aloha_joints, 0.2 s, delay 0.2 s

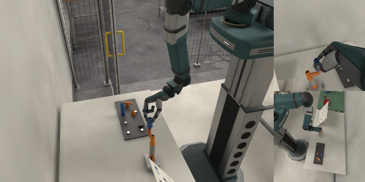R joints -17 78 119 -74 62, 501 176 1022, 35 66 -66, 89 -46 0, 4, tips 15 33 124, 16 60 125, 6 45 63. Torso joints 980. Camera 707 887 1740, -16 -78 -60, -98 22 -2
[-0.302, 1.353, 2.069, -1.292, 1.082, 0.05, 0.015, 0.033, 0.124, 0.016, 0.060, 0.125, 0.006, 0.045, 0.063, 0.980]

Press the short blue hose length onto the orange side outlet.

[-0.299, 1.376, 2.048, -1.293, 1.081, 0.00, 0.016, 0.044, 0.120, 0.018, 0.048, 0.121, 0.006, 0.045, 0.063, 0.980]
